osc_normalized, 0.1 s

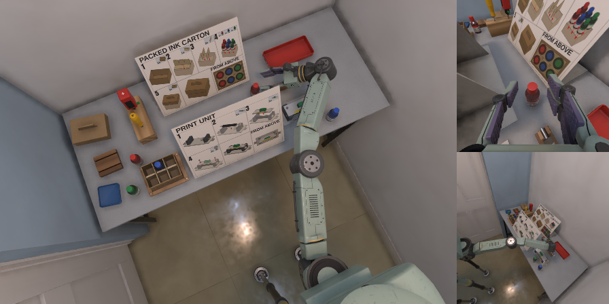R 949 -179 135, 43 71 -55, 85 -52 0, 52. Base. Camera 504 200 1295, 20 -10 -97, -43 -90 0

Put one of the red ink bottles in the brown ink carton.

[0.008, 0.017, -0.029, 0.000, 0.000, 0.000, 0.13, 0.000, 0.000, 0.000]
